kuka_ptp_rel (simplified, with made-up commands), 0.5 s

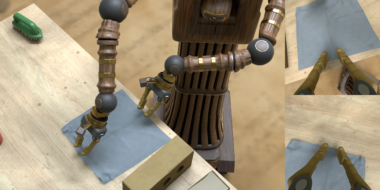R joints 113 25 12 67 -76 -34 -94, 639 -468 55, 36 -41 -84, -75 -66 1, 26. L joints 77 -14 85 71 -128 -55 44, 464 -259 46, 38 -47 -80, -78 -62 0, 26. Torso joints 461. Camera 1375 -229 1422, -58 -2 -82, -5 100 1

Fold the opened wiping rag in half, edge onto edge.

R: PTP_REL {A1 -4.10, A2 -0.73, A3 -0.18, A4 -3.09, A5 0.08, A6 1.74, A7 1.40}
L: PTP_REL {A1 -2.19, A2 -1.29, A3 -1.34, A4 -3.48, A5 -0.96, A6 2.87, A7 -0.97}
